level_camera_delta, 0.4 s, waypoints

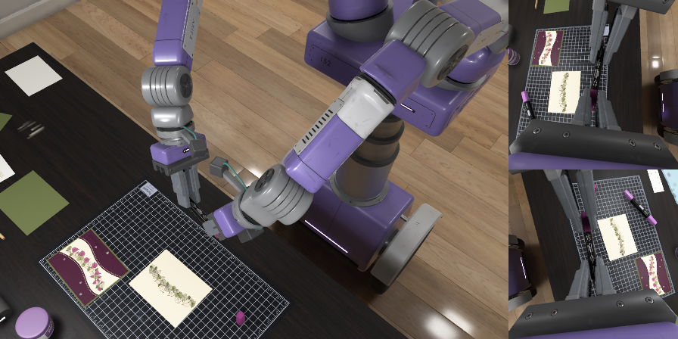R -115 756 498, 12 88 -46, -73 -24 -64, 13. L -60 756 437, -50 83 24, 72 25 65, 13. Camera 879, 1 80 60, 100 -2 0

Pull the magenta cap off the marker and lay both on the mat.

R496500505501500500487 L508500491500500500487
